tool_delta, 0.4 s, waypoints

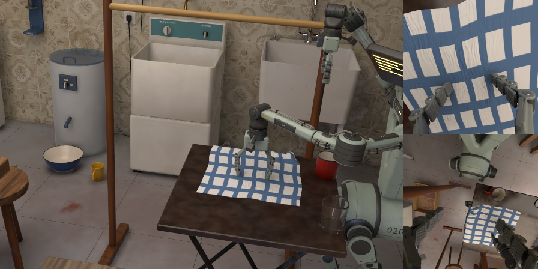R 483 566 1767, 0 100 0, -17 0 -99, 116. L 232 878 1575, 0 100 0, -99 0 17, 99. Camera 1664, 2 42 91, 100 -6 0

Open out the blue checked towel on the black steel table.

R499500500500500500500 L500500504501500500499
